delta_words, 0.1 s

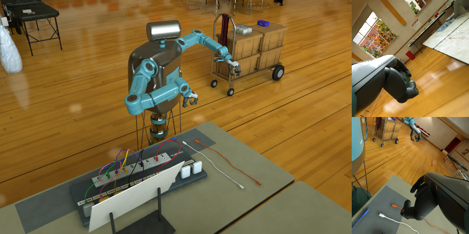R 85 944 1633, -13 98 13, 83 3 56, 15, tips 17 26 106, 17 68 108, 7 43 74. L 449 948 2084, 24 93 -29, -59 38 72, 5, tips 18 -32 106, 18 -62 108, 7 -43 74. Base. Camera 1244, 0 53 85, 100 0 0

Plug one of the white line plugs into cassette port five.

R left 2 down 20 ccw 1 close 1t500500500i500501499m500500500 L right 0t500500500i500500501m500500500 B500500500
